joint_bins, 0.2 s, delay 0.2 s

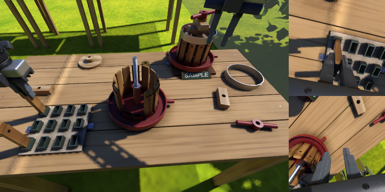R joints 116 44 -99 92 110 -99 77, 459 -219 288, -1 0 -100, -49 -87 0, 25. L joints 98 67 -104 96 -87 83 29, 446 368 122, 0 0 -100, 0 -100 0, 11. Torso joints 416. Base. Head -3 49. Camera 118 -5 466, 65 -4 -76, -6 -100 0

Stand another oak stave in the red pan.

128 128 128 128 128 128 128 58 136 124 135 136 134 141 117 0 128 128 128 128 128 128
